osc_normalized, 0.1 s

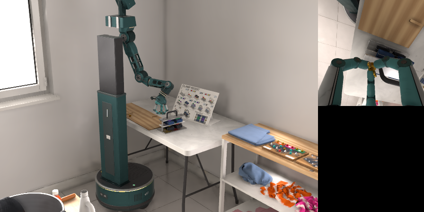R 87 -355 146, 0 0 -100, 91 -42 0, 13, tips 0 -13 136, 14 8 136, -13 7 136. Base. Camera -2329 -2419 1288, 72 62 -32, 65 -76 0

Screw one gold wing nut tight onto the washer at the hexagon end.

[-0.026, -0.045, 0.002, -0.001, 0.004, 0.022, 1.00, 0.000, 0.000, 0.000, -0.001, 0.006, -0.006, 0.000, 0.000, 0.000, 0.000, 0.000, 0.000]
